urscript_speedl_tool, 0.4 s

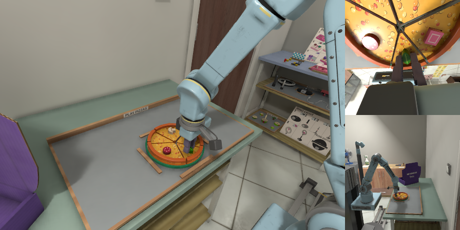R 78 394 420, 0 100 0, 65 0 76, 16. Base. Camera 1240, 4 55 83, 100 -8 0

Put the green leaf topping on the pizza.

speedl(in_tool([0.000, -0.001, 0.008, 0.00, 0.00, 0.00]), a=5)
rq_move(214)
set_base([0.000, 0.000, 0.000])
